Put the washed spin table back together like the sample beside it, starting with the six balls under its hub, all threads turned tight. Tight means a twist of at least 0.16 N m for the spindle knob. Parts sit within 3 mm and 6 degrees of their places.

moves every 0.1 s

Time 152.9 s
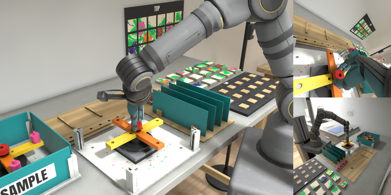C526 R492597414499600499521501598024t514520605i520556606m506557606e558517408

R502499500501566499500t500505499i500498499m500498499
R501499500501542499500t501500500i500501500m500501500
Rt500499500
Rt500498500i500502500m500502500
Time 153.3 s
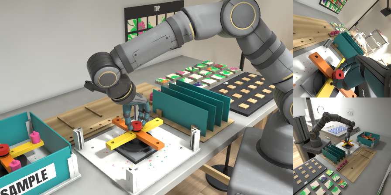C526 R492597414500600500572500570027t514519605i521557606m506558606e548524409

R501499501t500498500i500502500m500502500
Rt500497500i500504500m500503500
Rt499494500i499509500m500507500
Rt499495500i499507500
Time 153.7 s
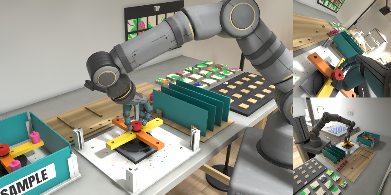C526 R492596414500600500572500569031t514516605i521560606m506561606e548525409

Rt499497500
Ri500501500
R500499501500495500500
R500500501500475500500i500499500
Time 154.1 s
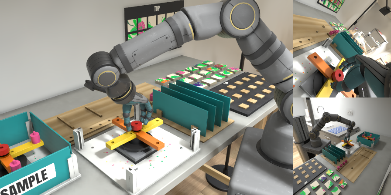C526 R492596414500600500572500570041t513513605i520566606m506566606e548524409

R500500501500452500500e526478499
R500499500500434500500
R501499500500426500500
R501499500500423500500
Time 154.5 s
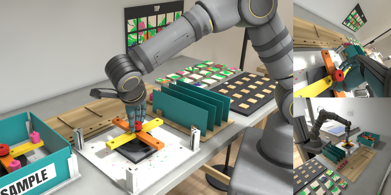C526 R492596414500600500521500598041t513512605i520566606m506566606e558517408

R501499500500423500500
R501499500500423499500
R501500500500426500500
R501500500500436500500
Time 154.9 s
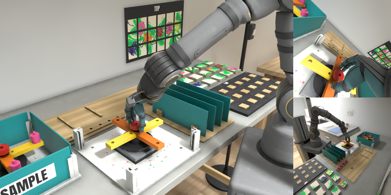C526 R492596414501600500450501587041t513512605i520566606m506566606e575509406

R501500500500447500500
R500499500500456500500
R499499501499460500500
R499499502499464501500
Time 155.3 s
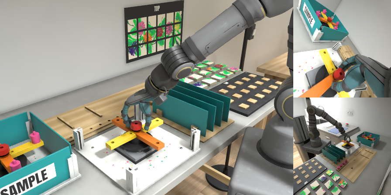C526 R493597414502600500410501544041t513512605i520565606m506566606e583507404

R499499503500467501500
R498499502501469501500
R498499502501470501500
R498500501500469501500
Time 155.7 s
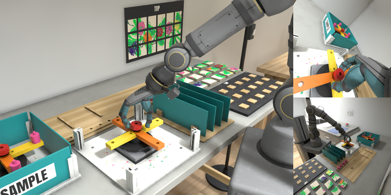C526 R492597414501600501400501506041t513512605i520566606m506566606e583507405

R499500500499460500500
R499499500499448501500
R498499500499437501500
R498498500499429501500
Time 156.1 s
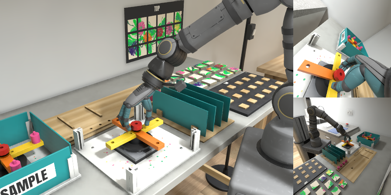C526 R492597414501600500409501458041t513512605i520566606m506566606e579508411

R499499501499425501500e462523547
R500500501499423501500
R501500502499423500500
R501500502500423500500t500501500i500499500m500499500
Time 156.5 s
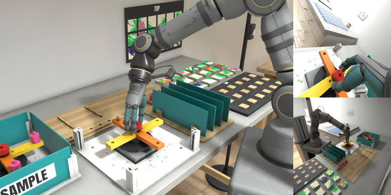C526 R492596414500600500469500405041t513512605i520565606m506566606e566516425

R501500502500424499500t500505500i500494500m500494500
R501501501500424499500
R500500501500439499500t500505500i500494500m500494500
R500500501500461499500t500505500i500494500m500494500
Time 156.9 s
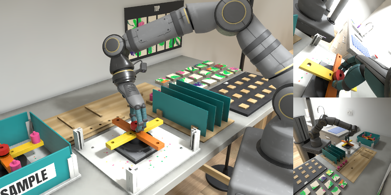C526 R492597414500600500548500412031t513517605i520560606m506561606e552529430

Rt500505500i500494500m500494500
Rt500505500i500499500m500496500
Rt500502499i500497499m500498499
Rt500506498i500495498m500496498
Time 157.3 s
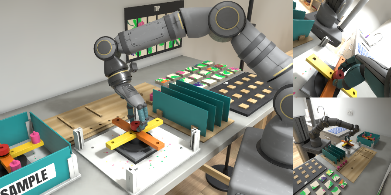C526 R492597414500600500561500421026t513519605i520558606m506558606e549531429

R500500501500515500500t500510497i499493498m500494497
R500499500500539501500t501511497i499493498
R500499501500561501500
R500499501500575501500t501510498m499494498
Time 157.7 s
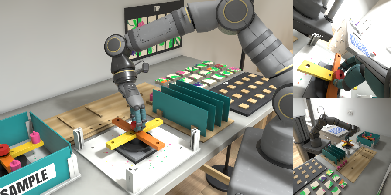C526 R492597414500600500526500403024t513520604i520557605m506558605e554527430

R500499501500580500500
R500499501500582500500
R500499501500582500500
R500499502500582500500
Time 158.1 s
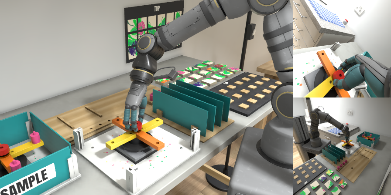C526 R492597414501600501442501419024t513520604i520556605m505557605e570514423

R501499502500575501500
R501499503500564501500
R501499503500554501500
R501500502500547500500
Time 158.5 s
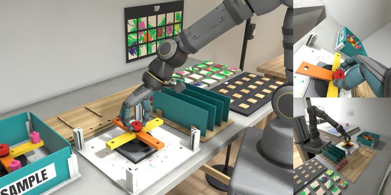C526 R492597414501600500405501470024t513521604i520557605m505558605e580508409

R501499502500541500500
R501499501500535500500
R501499501500531501500
R501500501500529500500
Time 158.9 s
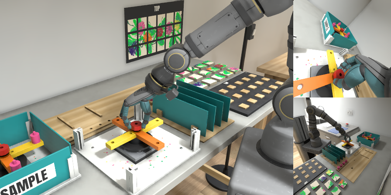C526 R492597414501600499401501516024t514522604i521558605m505559606e583507405

R501500501501529500500
R501500501501534499500
R501499501501542500500
R500499502502549500500t500507498i498491498m500491497
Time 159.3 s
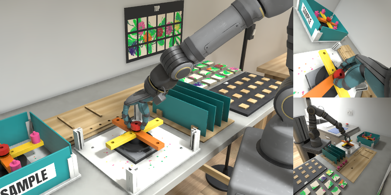C526 R492597414501600498414502551024t514522604i521558605m505559606e582507404

R500499502502542501500
R500499502502527501500
hold
hold
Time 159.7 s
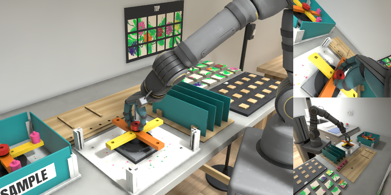C526 R492597414499600499433500575024t512521604i520557605m506559605e578508405

R502499502t503509498i499493498
R502499502501501499500
hold
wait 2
R501499502501504499500t503512497i498492498
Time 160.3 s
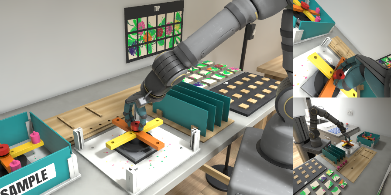C526 R492597414499600499434500575024t512521604i521557605m506559605e578508405

R500499501501508499500t504519495i497489497m499488496
R500499501501512499500t504520494i497488496m499487495
R500499502501513499500
R500499502501510499500
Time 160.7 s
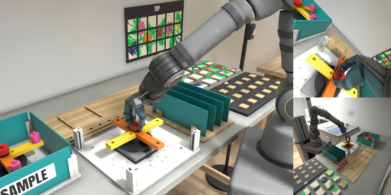C526 R491597414500600500440500580023t512522604i521556605m505559605e575509406

Rt506520494i498488497
hold
hold
R501499502
hold
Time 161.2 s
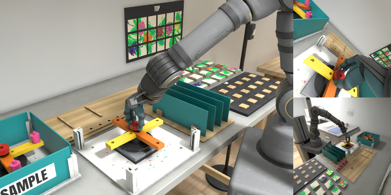C526 R491597414500600500446500584023t511521604i521556605m505558605e574509406

R501499502500504500500
R500499502500509500500
R500499502500511499500
R500499502501509499500t508520493
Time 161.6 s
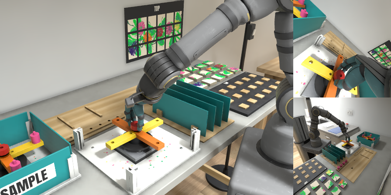C526 R491597414500600499453501588023t511521604i521555605m505558605e573510406

R500499502
hold
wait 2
Rt505511498i498494499m500493498
R500498502t500500501i500500501m500499500
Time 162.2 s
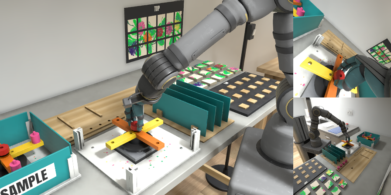C526 R491597414500600500455500589024t511521604i521555605m506558605e572510406

Rt500499500i500501500m500501500
Rt500499500i500502500m500502500
R500499501t501499499i500502499m500502499
Rt501498499i500503499m500503499
Rt501493500i499509500m500506500
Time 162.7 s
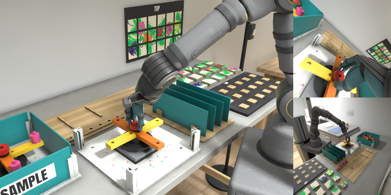C526 R491597414500600500455500590029t510518604i521558606m506560605e572510406

Rt502494500i499508500
Rt502496500
Rt501499500
R500494501
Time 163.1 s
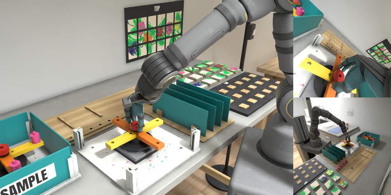C526 R491596414500600500455500589041t512512604i521566605m506566605e572510406

R500485501
R501469504500498500500t500506501i499494500m500494500
R502454508500494500500t500511501i499489500m500489500
R505446518499485500500t501506500i499497500m500497500
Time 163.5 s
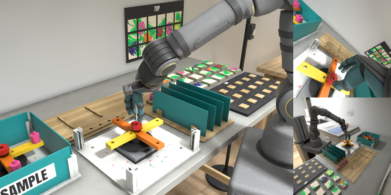C526 R492587415500600500453500588028t512518605i520559606m506559606e576509405

R509448532499473500500t500501500i500499500m500499500
R511459543499463500500t500503500i500497500m500497500
R513473550500457500500t500507499i500495499m500495499
R513485551501455500500t500501500i500498500m500498500
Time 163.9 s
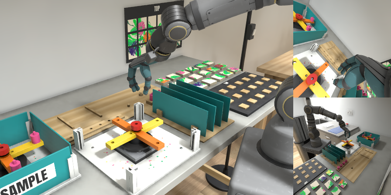C526 R495575428501600499423502564021t513523604i520556605m506556605e590507400

R513495552501456501500t500503500i500498500m500499500
R513502552501456501500t500499500i500501500
R514507552500456501500t500504499i500498499m500497499
R513510552501455501500t500501500i500499500m500499500
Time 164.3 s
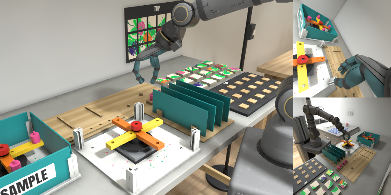C526 R500575443502600499403502522019t513524604i520556605m506555605e592506403

R513511553501454501500t501508498i500496499m499496498
R513512554501453502500t501513496i499493499m499494498
R513512555500452502500t500498500i500500501m500500501
R513513554500452502500
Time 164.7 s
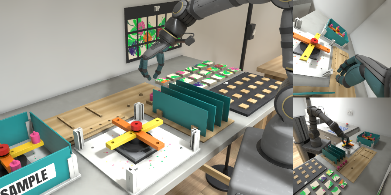C526 R504579460501600500404501472009t513530603i519552605m505552604e580509413

R513516552500454501500i501504501
R513519546500459501500m500502500
R510522534500469500500
R507521521500480500500
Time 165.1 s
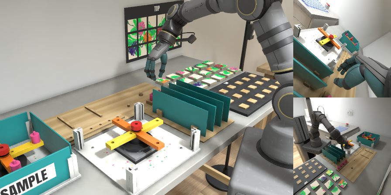C526 R508585474500600500424500435019t513524604i520555605m505555605e567517428

R503515510
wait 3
R500500500
hold
hold
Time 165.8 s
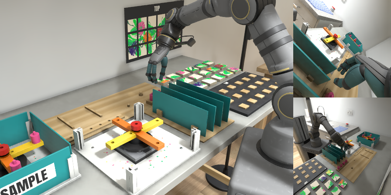C526 R509588476500600500428500431019t513523604i520555605m505555605e565520432

R500500500
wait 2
R500500500 B499501500
B491506500
B479514500
B465523500
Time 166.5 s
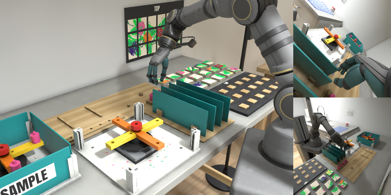C526 R509589474501600500428500431019t513523604i520555605m505555605e567520428

B456529500
R501499498 B453532500
B458529499
B467523499
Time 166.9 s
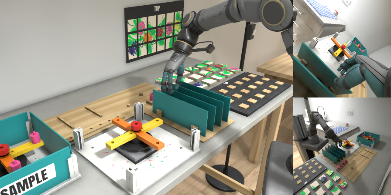C526 R522588453500600500428500431019t513523604i520555605m505555605e578520410

B480513500
hold
hold
hold
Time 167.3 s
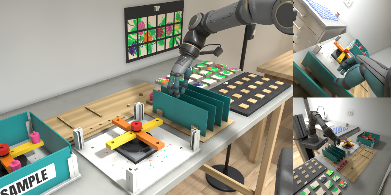C526 R525588449500600500428500431019t513523604i520555605m505555605e581520405

hold
hold
hold
hold
R500510500
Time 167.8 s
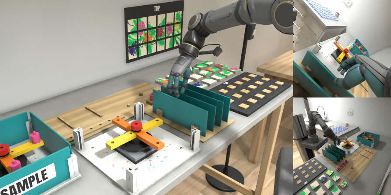C526 R525588449500600500428500431019t513523604i520555605m505555605e581520405

R500521500
R500529501
R500530501500499500500t500502500i500497500m500497500
R500522501t500504500i500495500m500495500
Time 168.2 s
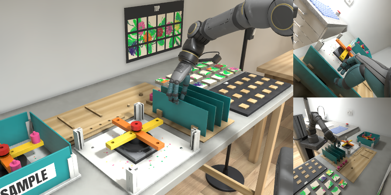C526 R525595449500600500428500431019t513524604i520555605m505555605e580522407

Ri500495500
R500505500t500503500i500494500m500495500
Rt500503500i500494500m500495500
Rt500503500i500494500m500495500
